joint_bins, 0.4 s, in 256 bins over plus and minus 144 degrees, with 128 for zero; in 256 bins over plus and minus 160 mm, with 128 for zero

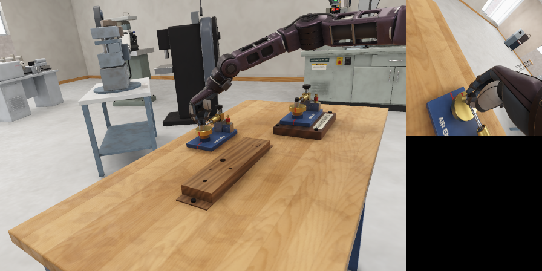R joints 94 45 -115 60 93 -34 15, 659 -327 92, 4 -2 -100, 100 6 3, 5, tips 12 30 104, 20 47 105, 4 49 105, -8 36 47, -18 35 43. Torso joints 679. Camera 504 569 379, 16 -92 -35, -99 -13 -10

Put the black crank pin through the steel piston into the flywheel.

128 128 128 128 128 128 128 34 128 114 132 129 136 130 127 137 131 128 128 128 128 128 128 128
